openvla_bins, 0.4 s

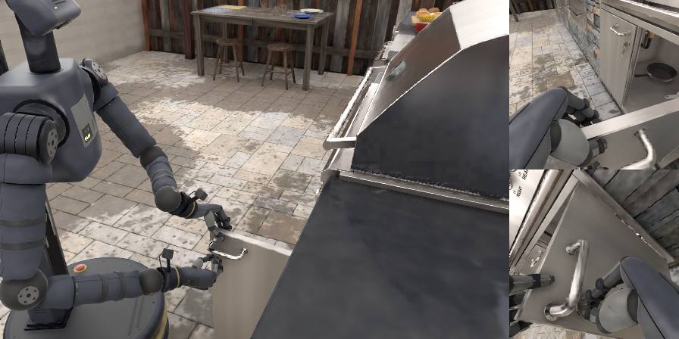R -116 276 1215, 39 -34 85, 87 43 -23, 0, tips 15 33 124, 24 44 123, 7 46 124, -10 43 56, -22 42 51. L -91 199 1203, 48 86 21, -44 43 -79, 14, tips 15 -30 124, 21 -59 124, 4 -59 125, -13 -60 121, -27 -59 109. Camera 1375, 2 -87 -49

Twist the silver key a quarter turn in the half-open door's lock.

128 127 127 108 149 90 0 128 128 128 128 128 128 128 128 128 128 128 128 128 128 128 128 128 128 128 128 128 0 128 128 128 128 128 128 128 128 128 128 128 128 128 128 128
